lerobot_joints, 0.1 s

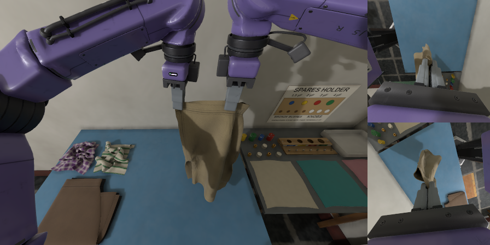R joints 156 28 59 93 6 -123 16, 410 -121 1345, -1 -4 -100, -98 21 0, 7. L joints 128 15 89 79 -4 -136 17, 438 14 1326, 0 3 -100, 98 -21 0, 9. Torso joints 836. Base. Head 0 45. Camera 132 0 1555, 71 0 -71, 0 -100 0
{"right_j1.pos": 155.9, "right_j2.pos": 28.2, "right_j3.pos": 59.1, "right_j4.pos": 92.8, "right_j5.pos": 6.3, "right_j6.pos": -122.6, "right_j7.pos": 16.1, "right_grip.pos": 7, "left_j1.pos": 128.4, "left_j2.pos": 15.3, "left_j3.pos": 89.1, "left_j4.pos": 78.7, "left_j5.pos": -4.5, "left_j6.pos": -136.0, "left_j7.pos": 16.7, "left_grip.pos": 9, "t1.pos": 836.2, "forward.pos": 0.0, "left.pos": 0.0, "turn_left.pos": 0.0, "pan.pos": 0.0, "tilt.pos": 44.9}

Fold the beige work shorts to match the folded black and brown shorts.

{"right_j1.pos": 156.0, "right_j2.pos": 28.1, "right_j3.pos": 59.0, "right_j4.pos": 92.7, "right_j5.pos": 6.4, "right_j6.pos": -122.7, "right_j7.pos": 16.3, "right_grip.pos": 4, "left_j1.pos": 128.4, "left_j2.pos": 15.4, "left_j3.pos": 89.1, "left_j4.pos": 78.8, "left_j5.pos": -4.5, "left_j6.pos": -136.0, "left_j7.pos": 16.8, "left_grip.pos": 6, "t1.pos": 836.3, "forward.pos": 0.0, "left.pos": 0.0, "turn_left.pos": 0.0, "pan.pos": 0.0, "tilt.pos": 44.9}
